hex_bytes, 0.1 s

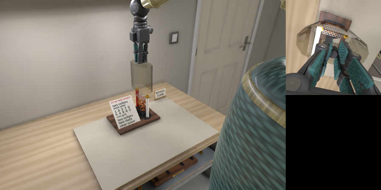R -15 296 899, 0 100 0, 53 0 -85, 14. Base. Camera 648, -1 49 87, 100 2 0

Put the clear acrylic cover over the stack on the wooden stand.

80080281F800800800EAF800800800
